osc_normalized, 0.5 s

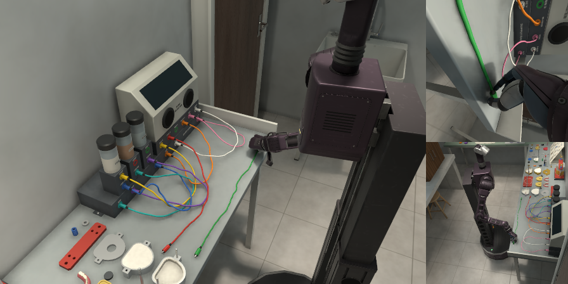R 259 -425 11, -13 -64 -76, 98 -21 0, 9, tips 12 24 104, 13 55 106, 6 36 62, -8 34 56, -17 33 50. Base. Camera 169 810 1012, 18 -76 -62, -97 -24 0

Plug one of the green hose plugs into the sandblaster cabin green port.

[0.000, 0.000, 0.000, 0.000, 0.000, 0.000, 0.97, 0.004, 0.046, 0.000, 0.003, -0.041, -0.002, 0.000, 0.000, 0.000, 0.000, 0.000, 0.000, 0.000, 0.000, 0.000, 0.000, 0.000, 0.000]
